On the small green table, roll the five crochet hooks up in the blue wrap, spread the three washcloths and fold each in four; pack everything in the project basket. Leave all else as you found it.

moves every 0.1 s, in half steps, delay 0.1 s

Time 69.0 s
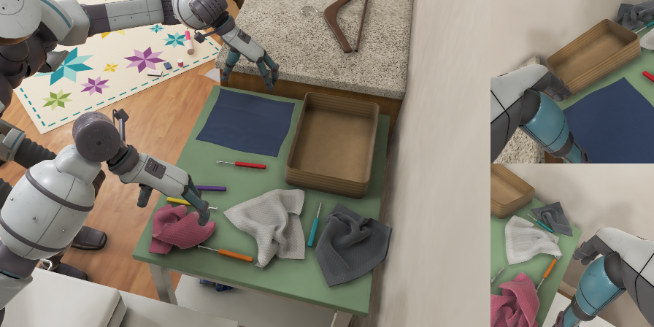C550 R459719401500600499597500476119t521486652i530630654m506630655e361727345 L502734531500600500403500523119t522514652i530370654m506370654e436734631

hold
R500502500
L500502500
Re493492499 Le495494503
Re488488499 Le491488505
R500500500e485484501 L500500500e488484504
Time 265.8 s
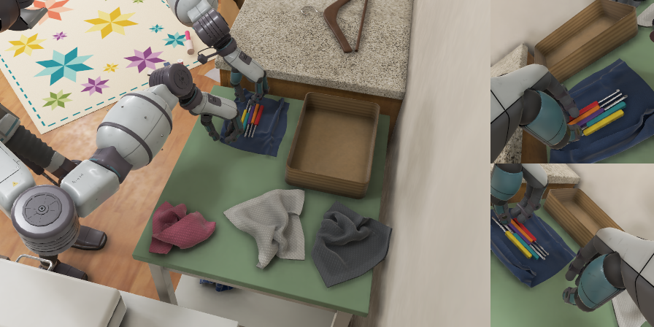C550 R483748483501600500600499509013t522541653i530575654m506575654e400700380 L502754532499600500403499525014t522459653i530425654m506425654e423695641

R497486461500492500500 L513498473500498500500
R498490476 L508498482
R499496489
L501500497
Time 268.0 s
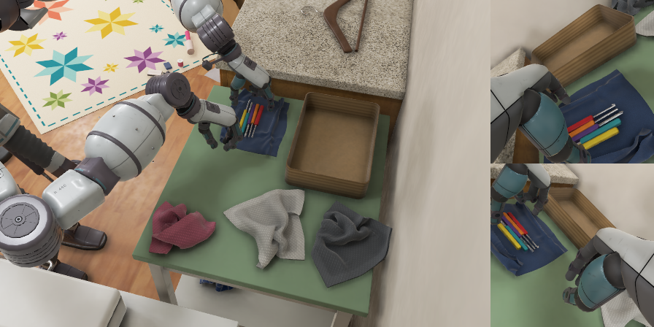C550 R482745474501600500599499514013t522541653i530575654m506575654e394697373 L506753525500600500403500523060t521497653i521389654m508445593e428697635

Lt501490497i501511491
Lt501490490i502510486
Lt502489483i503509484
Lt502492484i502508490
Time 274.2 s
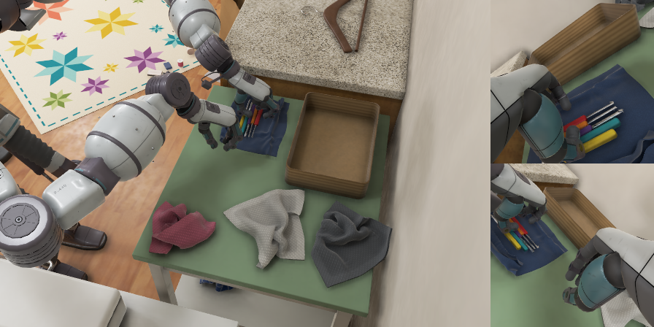C550 R482745474501600500599499514013t522541653i530575654m506575654e394698373 L510766524513599498403513523018t524469633i525415635m508446593e426704635

L500506500
L500506500e501494502
L500506500
L501506502
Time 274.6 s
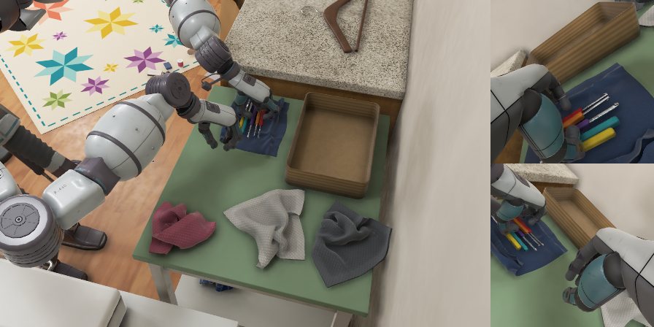C550 R482745474501600500599499514013t522541653i530575654m506575654e394698373 L510767524513599498403513523018t524469633i525415635m508446593e426704635

L500500500
hold
hold
Lt499501501
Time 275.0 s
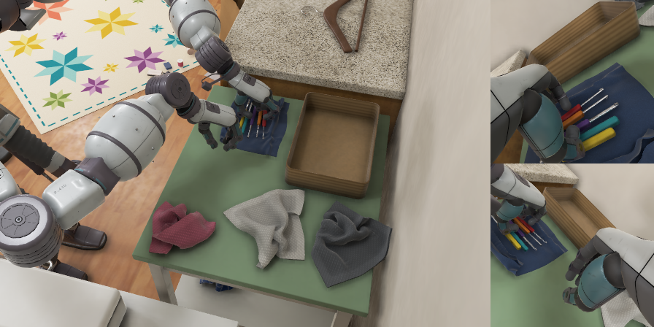C550 R482745474501600500599499514013t522541653i530575654m506575654e394698373 L510767524512599498403513523018t524468633i525415635m508446593e426704634

hold
hold
hold
L496502502498502501500
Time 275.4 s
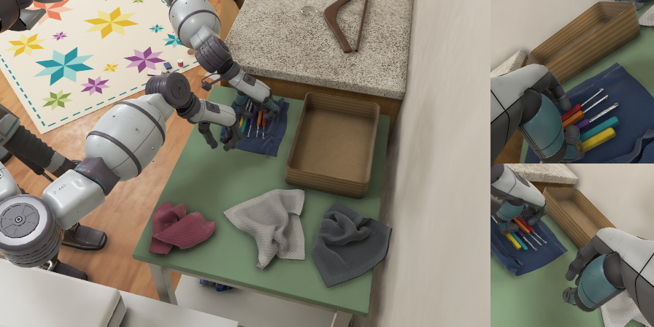C550 R482745474501600500599499514013t522541653i530575654m506575654e394698373 L510767524512599498403513523018t524469633i525415635m508446593e426704634

L493502504
L493502504t500501501
L492504502
L491504500
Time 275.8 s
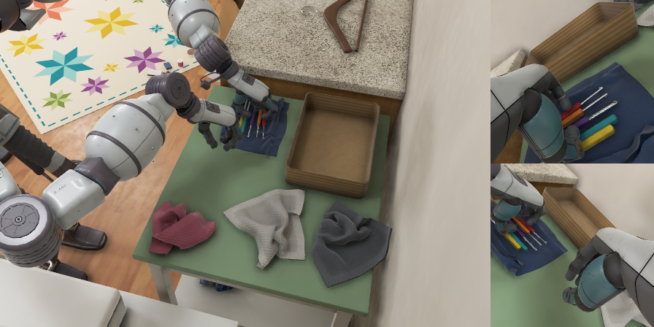C550 R482745474501600500599499514013t522541653i530575654m506575654e394698373 L509767524512599497404512523018t524468633i525415635m508446593e425704635

L489504501501500502500
L490504503t501502501
L490504503
L492504502
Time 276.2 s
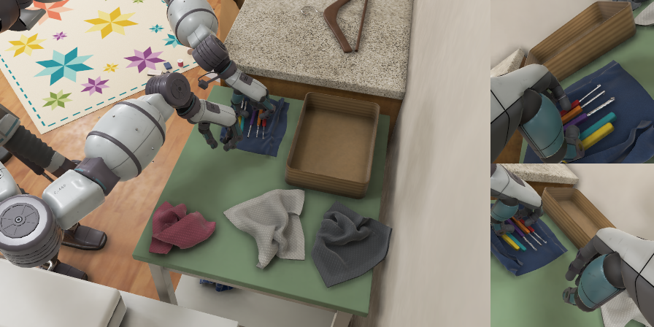C550 R482745474501600500599499514013t522541653i530575654m506575654e394698373 L507767525511599497403512523017t524468633i525415635m508446593e425704636

L492504502
L490504503
L489504501
L489504501
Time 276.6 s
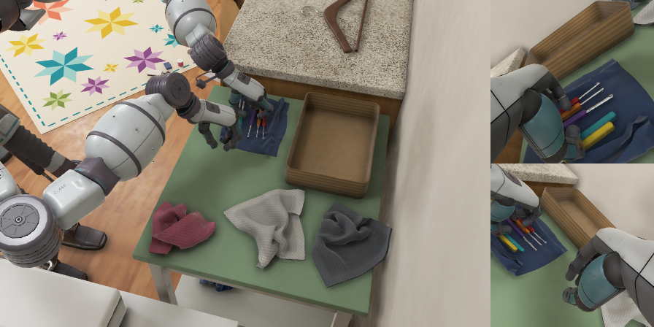C550 R482745474501600500599499514013t522541653i530575654m506575654e394698373 L505767525511599497403511523017t525468633i525415635m508446593e424704637

L492506502t499503501
hold
L498504501t499503501
Lt500503501
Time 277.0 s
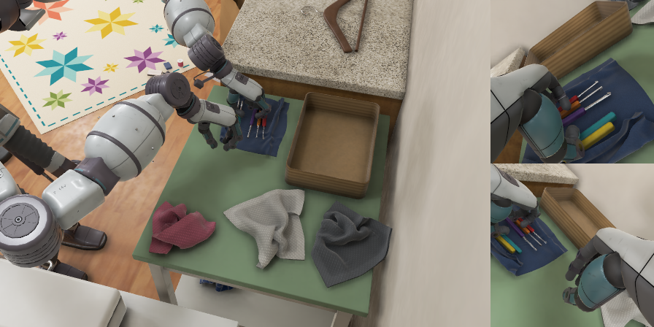C550 R482745474501600500599499514013t522541653i530575654m506575654e394698373 L504767525511599497403511523018t524468633i525415635m508446593e423704638

hold
hold
Lt500499501i500503500
L498504501t501500500i500502499
Lt501495499i501506498m500500498
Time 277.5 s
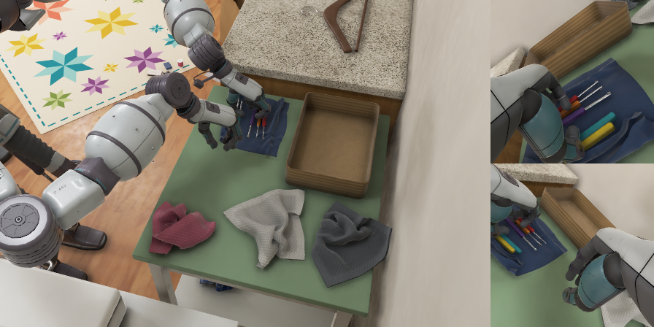C550 R482745474501600500599499514013t522541653i530575654m506575654e394698373 L503767525511599497403511523018t524469633i525415635m508446593e423704638

L498504501t501490497i502511496m500501496
Lt501488496i502512495
Lt500491497i501508497m500500496
L497500499t499507503i499492504m500500503
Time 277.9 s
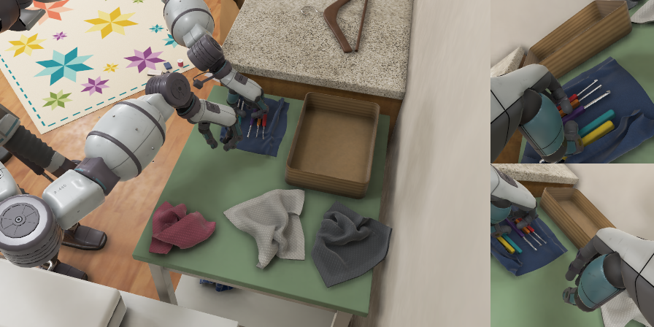C550 R482745474501600500599499514013t522541653i530575654m506575654e394698373 L503767525511599497403511523002t525459630i527426631m508447589e423704638

Li498489505m500500503
hold
L500500500501500502500m500499502
Lt500503501
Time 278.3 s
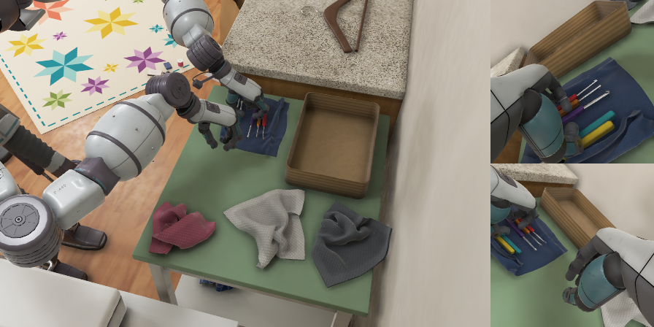C550 R482745474501600500599499514013t522541653i530575654m506575654e394698373 L503767525511599497403512523011t524464632i526418635m508447591e423704638

hold
hold
Lt500502501
L500502500500500504500
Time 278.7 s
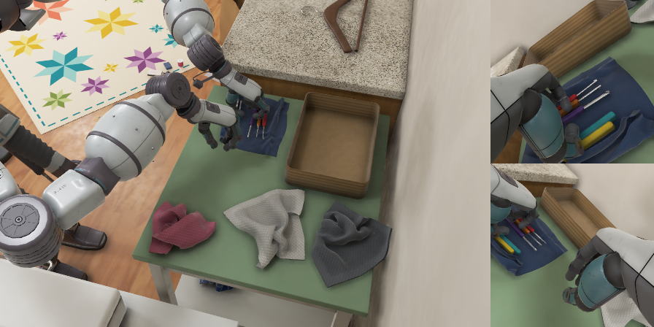C550 R482745474501600500599499514013t522541653i530575654m506575654e394698373 L503767525510599498403511523013t524465633i526418635m508446593e423704638

L501502502501500506500
L501502502502500508500t500502501
L500502500502500508500
L502502499502498508500
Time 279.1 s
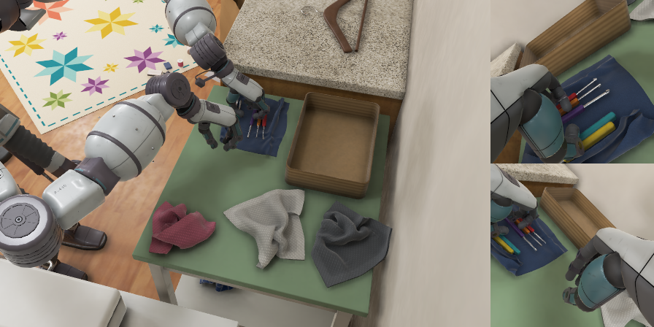C550 R482745474501600500599499514013t522541653i530575654m506575654e394698373 L503767526505600498403506523014t524466633i526418635m508446593e424703637

L500502500501500506500
L500502500
hold
hold
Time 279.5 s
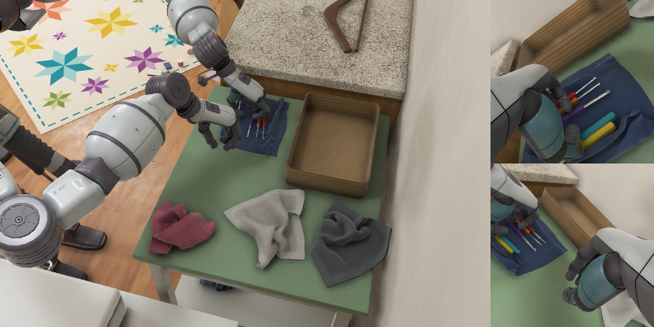C550 R482745474501600500599499514013t522541653i530575654m506575654e394698373 L502767526502600499403502523015t524467634i526418635m508446593e425703636

L499504498503498510500
L499504498507498517500t500500499
L499504498505500513500t500497499i500502500m500500498e517488484
L500506500502500508500m500501496
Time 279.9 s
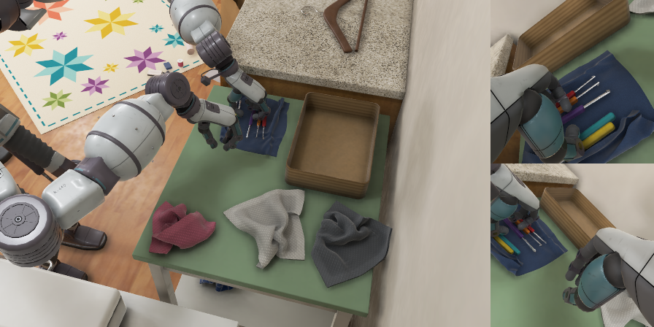C550 R482745474501600500599499514013t522541653i530575654m506575654e394698373 L502767525496600501403496523015t524467634i526418634m508446593e426702635

L499506503502500508500t500497499i500502500
L497506504504500512500t500497499m500500496
Li500500501m500500496
Lt500499500m500500496
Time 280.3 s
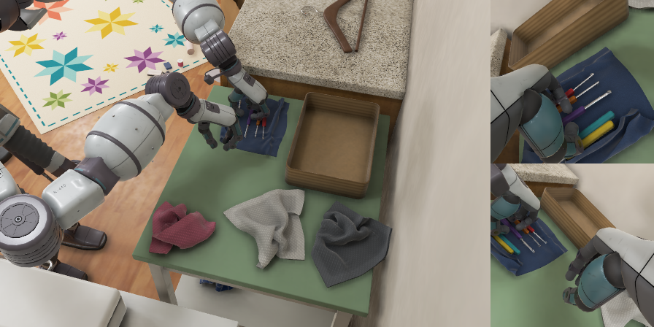C550 R482745474501600500599499514013t522541653i530575654m506575654e394698373 L501768526489599503403489523008t524463632i527423633m509446588e428701633

L498506501502500504500t500499500i500500501m500500496
L496506502501500506500t500498500i500500501m500500497
L496506502501500506500i500500501m500499497
hold
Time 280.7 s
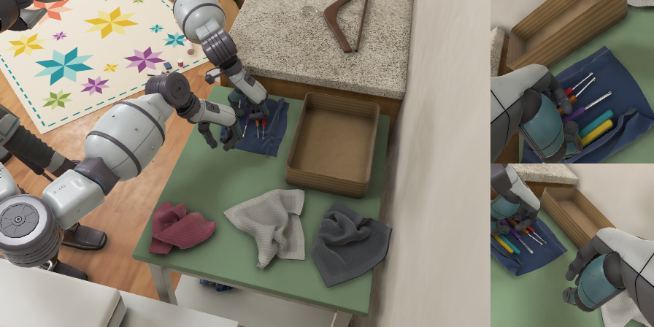C550 R482745474501600500599499514013t522541653i530575654m506575654e394698373 L501768526487599503403487523006t524462632i527424633m509446583e429701633

L498508501503500505500t500498500i500500501m500499499
L496508502502500508500i500501501
Lm500499499
hold
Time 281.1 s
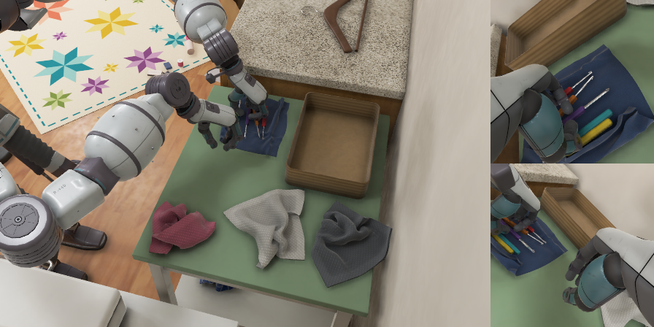C550 R482745474501600500599499514013t522541653i530575654m506575654e394698373 L500767526484599504404484523004t524459632i527425633m509445582e429700632

L496508502503500505500t500499500i500501501
L495508503503500510500t500498500
hold
Lt500498500i500501501
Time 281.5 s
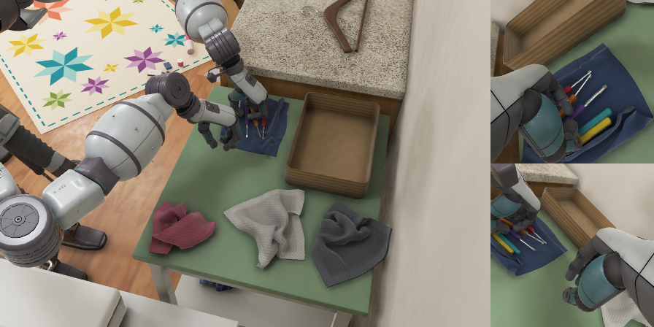C550 R482745474501600500599499514013t522541653i530575654m506575654e394698373 L500767526481598504404481523002t524458632i527427633m509444581e430700632

hold
Lt500498500i500501501
hold
Li500502500
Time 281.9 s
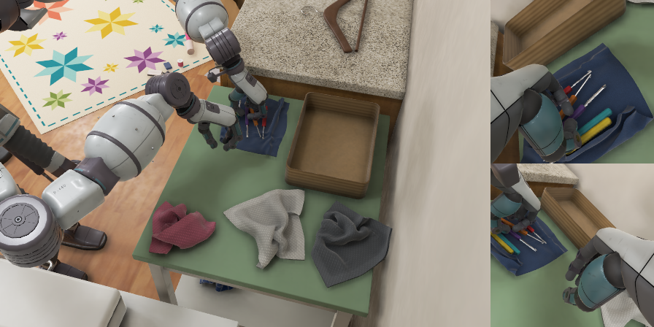C550 R482745474501600500599499514013t522541653i530575654m506575654e394698373 L500767526481598504405481523000t524456632i527428634m509444581e430700631

Lt500499499
Lt500499500
Lt500498500i500501501
hold
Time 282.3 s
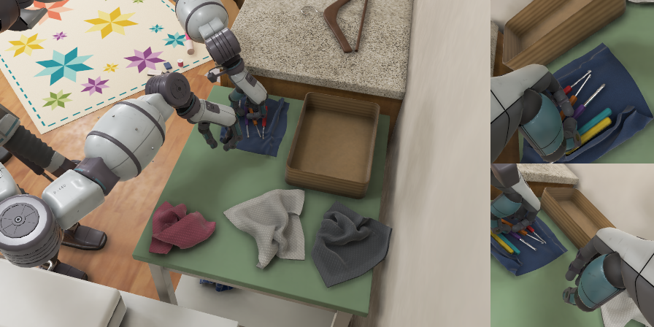C550 R482745474501600500599499514013t522541653i530575654m506575654e394698373 L500767526481598504405481523000t525455632i527429633m509444581e430700631

L499508503t500499500
L499502503t500502500i500498501m500501504
L502494504502498499500t499504501i499496502m500500507
L511484503501496493500t500508501i499491501m500500507
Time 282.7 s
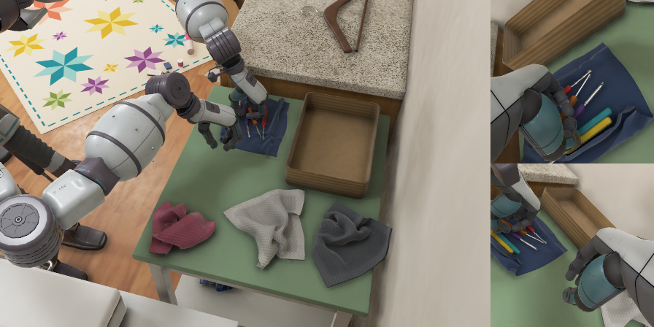C550 R482745474501600500599499514013t522541653i530575654m506575654e394698373 L500767526481598505405480522000t524455632i528430634m509445583e430700631

L525478505499494489500t500509501i499490501m500500507
L540484508498490488500i499493500m500500503
L550494509498486488500i499497500m500501504
L550500509498486488500e507500492
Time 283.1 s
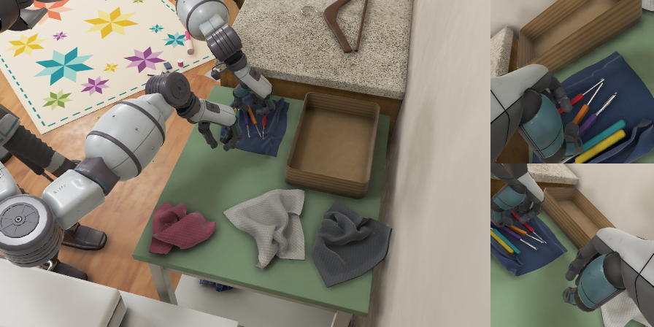C550 R482745474501600500599499514013t522541653i530575654m506575654e394698373 L506763527488599503402488517011t524464633i526419635m509445590e430699632

L542500507499488489500
L528500506498492492500
L514500504500496496500
L505500502
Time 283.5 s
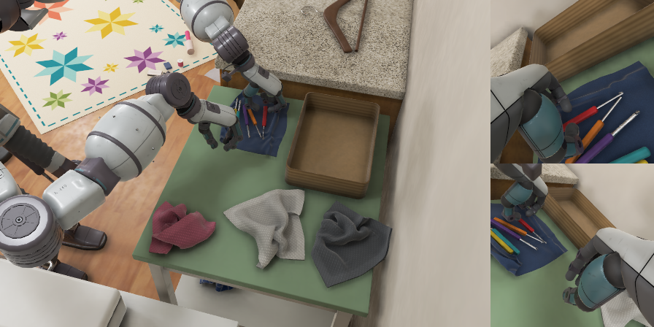C550 R482745474501600500599499514013t522541653i530575654m506575654e394698373 L514763529494600501401494510011t524464633i526419635m509446593e431700630

R500500500
hold
hold
L497496499499498498500
L494490497499496498500
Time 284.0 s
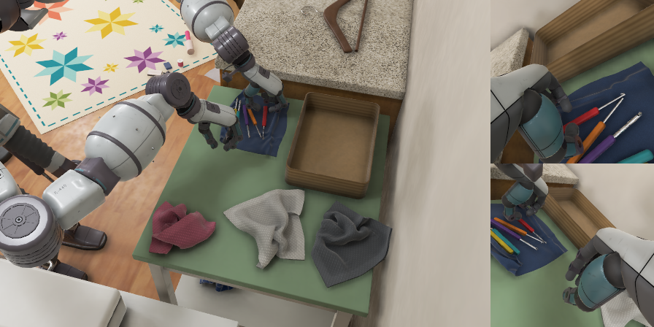C550 R482745474501600500599499514013t522541653i530575654m506575654e394698373 L515763529495600501401495509011t524464633i526419635m509446593e431700630

L486480496499494498500
L480474492499490498500
L473476487500484496500
L466482482500478496500
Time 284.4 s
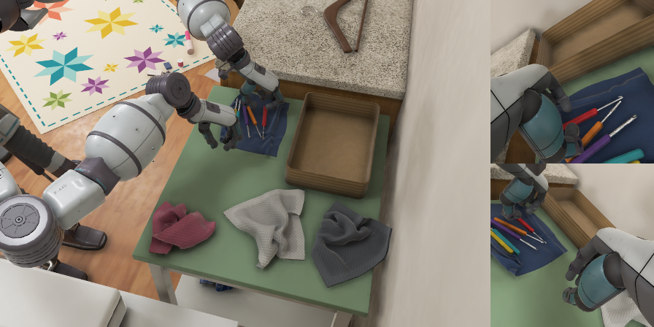C550 R482745474501600500599499514013t522541653i530575654m506575654e394698373 L511759528497600500400497503011t524464633i526419635m509446593e431700630

L463488481500478496500
L466492484501480497500
L476494490502486499500
L486496494502490499500
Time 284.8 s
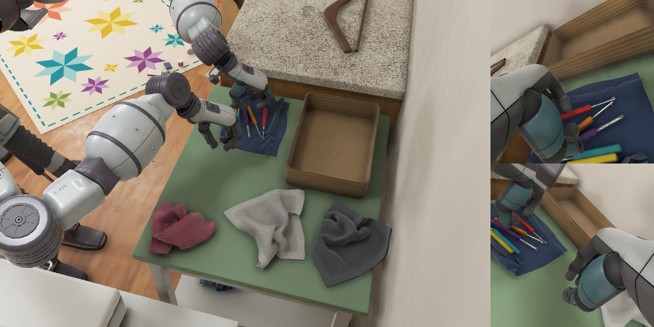C550 R482745474501600500599499514013t522541653i530575654m506575654e394698373 L504757524500600499401500488011t524464633i526419635m509446593e432701628

L494498497e504494495
L496500497
hold
hold
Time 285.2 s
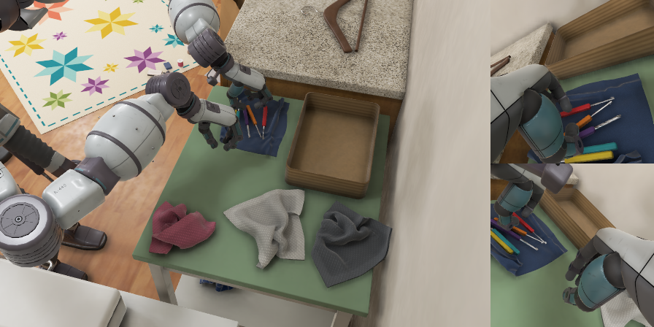C550 R482745474501600500599499514013t522541653i530575654m506575654e394697373 L503756523501600500401501485011t524464633i526419635m509446593e433701627

hold
Lt500503505i499495507m500500505
Lt500515515i499480517m499496524
Lt501530520i500463518m497471550
Lt500541513i503464510m497434553
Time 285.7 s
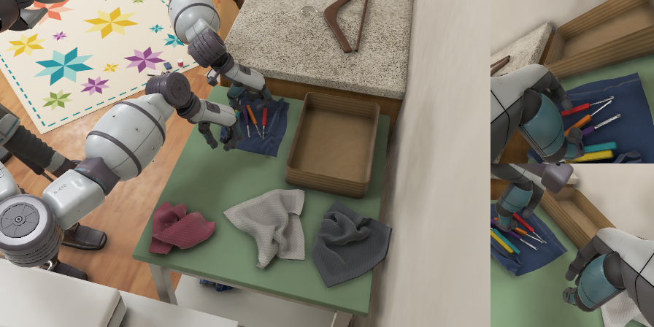C550 R482745474501600500599499514013t522541653i530575654m506575654e394697373 L503756523500600500401500485029t524474644i524404649m508445610e433701627

Li506474501m499438534
Lt497517498m500459509
Lt497508498m500480500
hold
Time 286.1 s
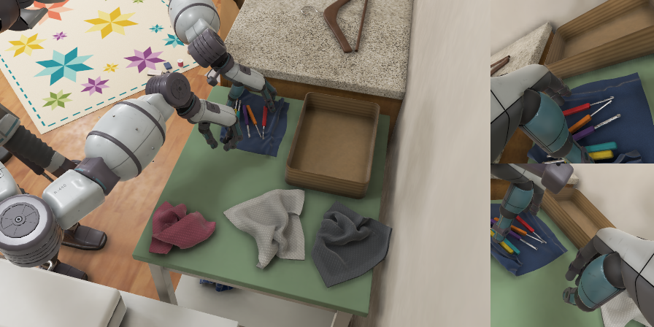C550 R482745474501600500599499514013t522541653i530575654m506575654e394697373 L503756523500600500401500485115t523510653i530371654m506378655e433701627

Lm500494500
Lt500492501i500505501m500506500
L500504500t500488502i500509501m500510500
L500506500t500488501i500511501m500511500
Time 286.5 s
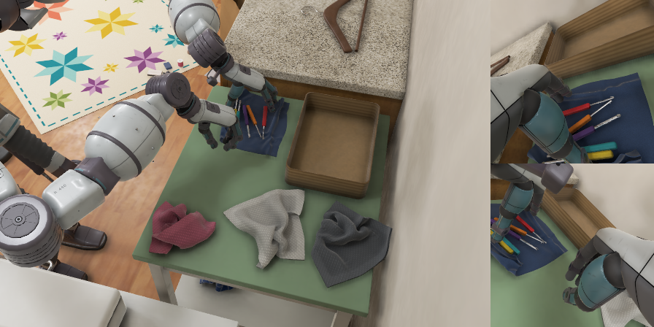C550 R482745474501600500599499514013t522541653i530575654m506575654e394697373 L503756523500600500401500485114t522509653i530374655m506374655e433701627

L500510500t500490500i500510500m500510500
L501512502t500490500i500510500m500510500
L501514502t500490500i500510500m500511500
L500512500t500489500i500510500m500511500
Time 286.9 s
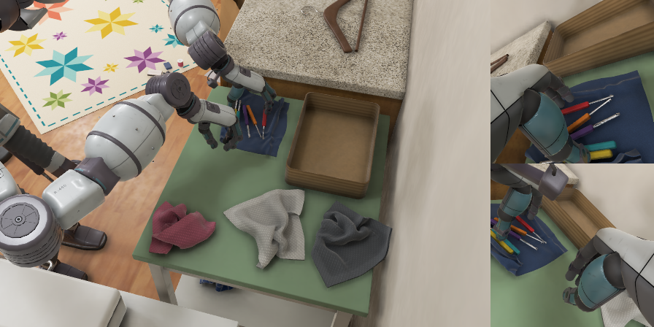C550 R482745474501600500599499514013t522541653i530575654m506575654e394697373 L503758524500600500401500485087t522495653i530388655m506388655e432702627

L500510500t500489500i500510500m500511500
Lt500490500i500511500m500511500
L500502500t500491500i500511500m500511500
Lt500491500i500511500m500511500
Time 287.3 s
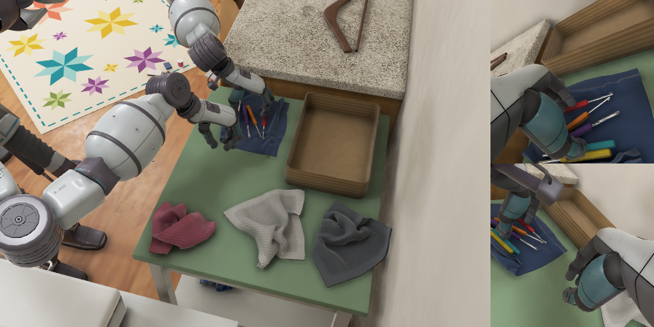C550 R482745474501600500599499514013t522541653i530575654m506575654e394697373 L503760524500600500401500485060t522482653i530402655m506402655e432702627

L500500500501500502500t500491500i500511500m500507500
Lt500491500i500506500m500505500
Lt500497500i500504500m500504500
Lt500501500m500501500
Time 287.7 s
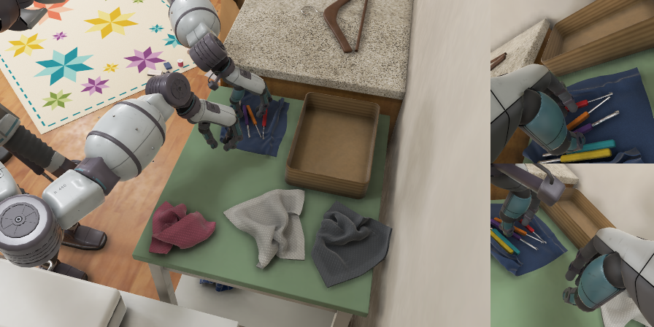C550 R482745474501600500599499514013t522541653i530575654m506575654e394697373 L503760524500600500401500485039t522472654i530413655m506412655e432702627

Lt500498499i500504499m500502499
Lt500498500i500501500m500501500
L500502500i500499500
hold
L502504499i500499500
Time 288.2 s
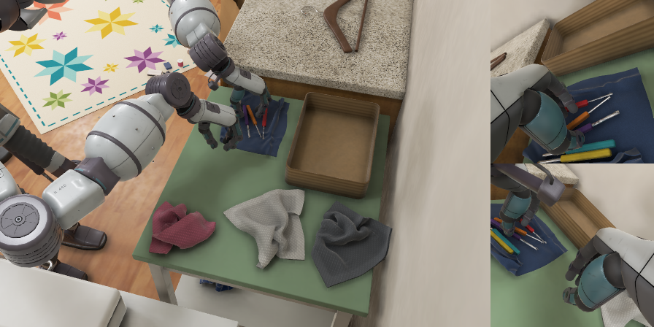C550 R482745474501600500599499514013t522541653i530575654m506575654e394697373 L503760524500600500401500485035t522470653i530415655m506414655e432702627

L503506501
L503510501499502498500
L503512501
L500512500
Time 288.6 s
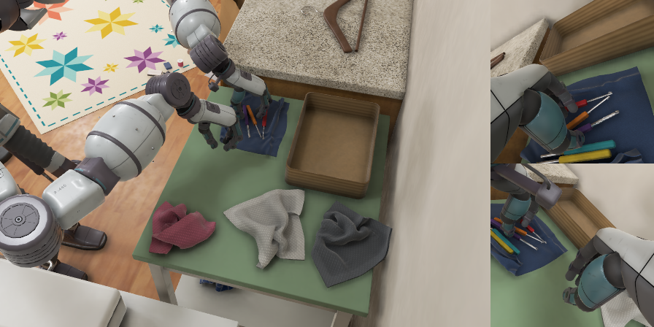C550 R482745474501600500599499514013t522541653i530575654m506575654e394697373 L504762524500600500401500486036t522470654i530414655m506414655e432703627

L500512500
L500512500
L500510500
L500508500
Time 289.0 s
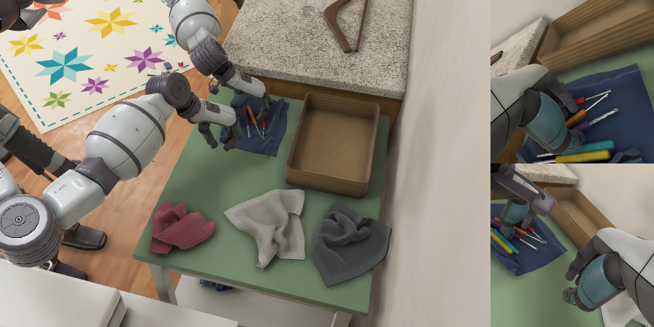C550 R482745474501600500599499514013t522541653i530575654m506575654e394697373 L504764524500600500401500485036t522470654i530414655m506414655e432704627

L500506500
L500506500
hold
hold
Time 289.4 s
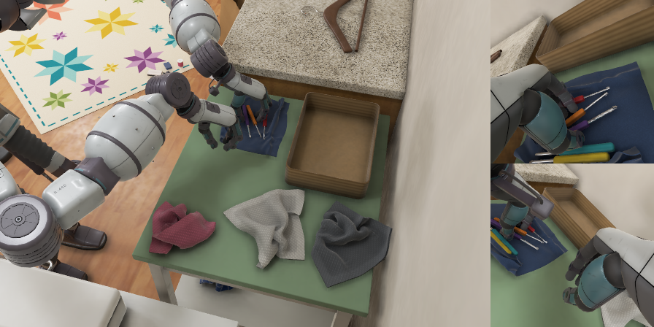C550 R482745474501600500599499514013t522541653i530575654m506575654e394697373 L504765524500600500401500485036t522470654i530414655m506414655e431705627

L500500500
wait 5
Lt500499500i500501500m500501500
Lt500495500i500504500m500504500
Lt500492500i500508500m500508500
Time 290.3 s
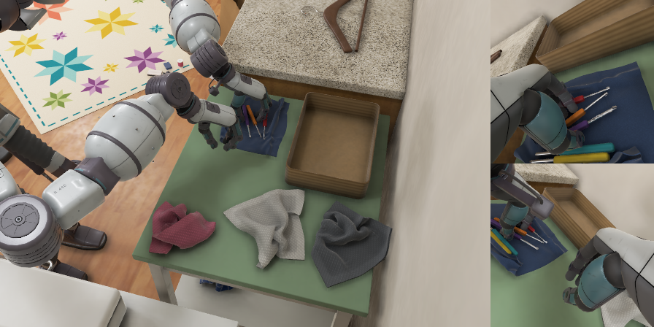C550 R482745474501600500599499514013t522541653i530575654m506575654e394697373 L504765524500600500401500485035t522470654i530414655m506414655e431705627

Lt500490500i500510500m500510500
Lt500495500i500506500m500506500
Li500506500m500505500
Lt500495499i500504499m500502499
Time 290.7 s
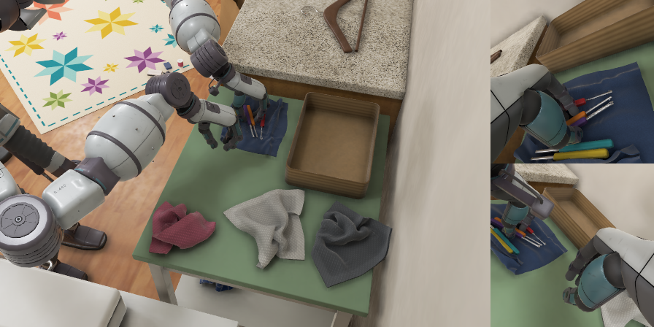C550 R482745474501600500599499514013t522541653i530575654m506575654e394697373 L504765524500600500401500485019t522463654i530423655m506423655e431705627

Lt500490497i500507498m500504498
Lt501487496i500508497m500504498
Lt501487497
hold
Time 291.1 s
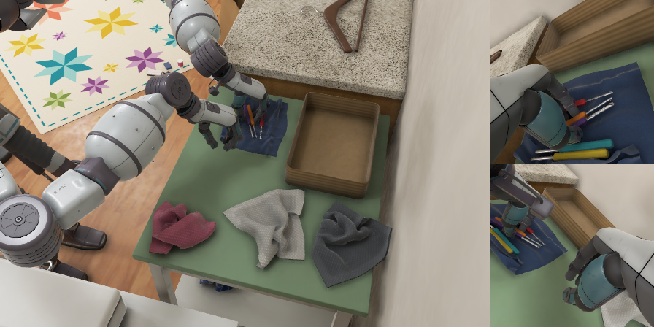C550 R482745474501600500599499514013t522541653i530575654m506575654e394697373 L504765524500600500401500485017t521462653i530424655m506424655e431705627

hold
hold
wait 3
L497500499501498502500
hold
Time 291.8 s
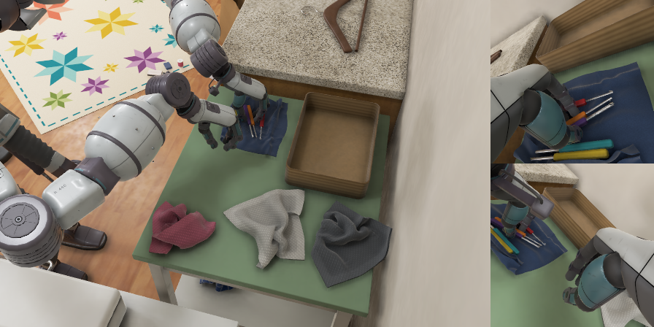C550 R482745474501600500599499514013t522541653i530575654m506575654e394697373 L504765524500600500401500485017t521462654i530424655m506424655e431705627

hold
hold
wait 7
L500498500
L500494500
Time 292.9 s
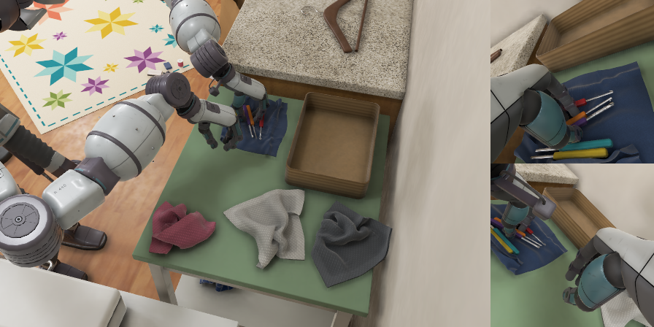C550 R482745474501600500599499514013t522541653i530575654m506575654e394697373 L503765524500600500401500485017t521462654i530424655m506424655e432705626

L500490500
L500488500
L500488500
L500490500497502499500
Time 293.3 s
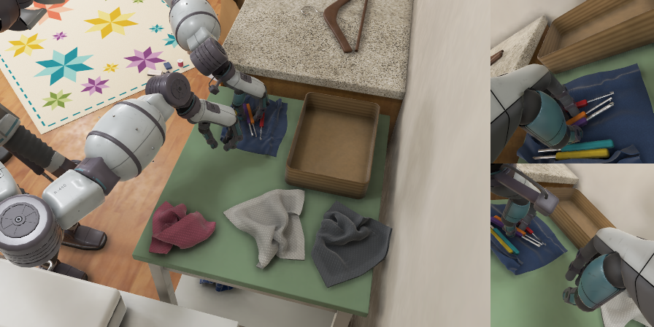C550 R482745474501600500599499514013t522541653i530575654m506575654e394697373 L503763524500600500401500485017t521462654i530424655m506424655e432704626

hold
L501500502500500500500
L502500499
hold
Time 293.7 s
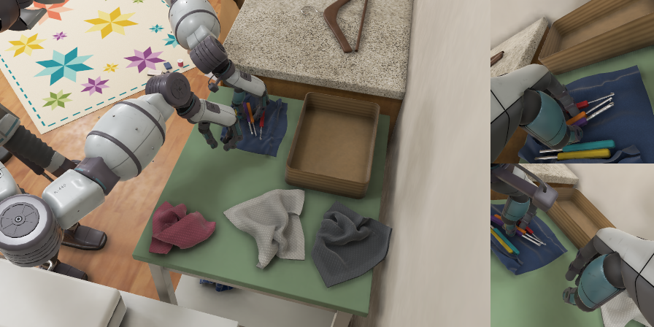C550 R482745474501600500599499514013t522541653i530575654m506575654e394697373 L503763524500600500401500485017t521462654i530424655m506424655e431704627

hold
L498498501500502500500
L496494500
L492494502500506500500
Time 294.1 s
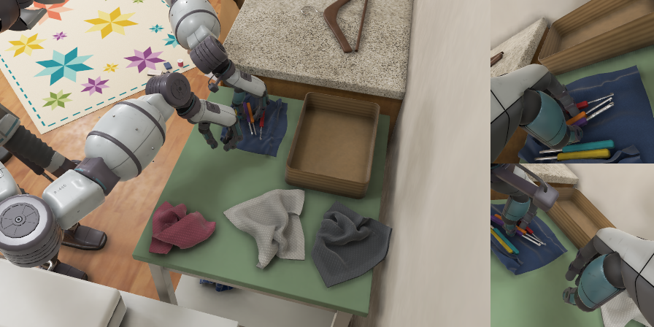C550 R482745474501600500599499514013t522541653i530575654m506575654e394697373 L503762524500600500401500486017t521462654i530424655m506424655e432704627

L488494502500512500500
L481496503500518500500
L477498503500520500500
L476500506500520500500
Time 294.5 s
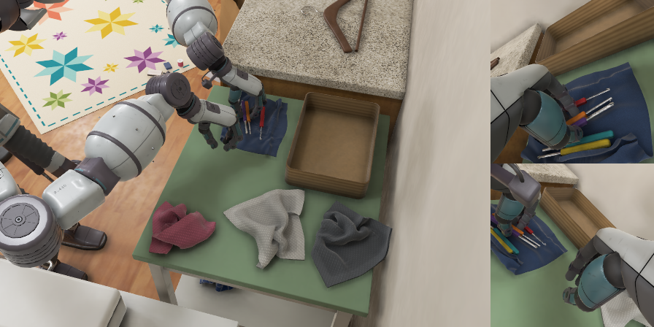C550 R482745474501600500599499514013t522541653i530575654m506575654e394697373 L500761524500600500400500496017t521462654i530424655m506424655e430703630

L475500504500520500500
L477500503500522500500
L477502503498522501500
L480502504498518501500
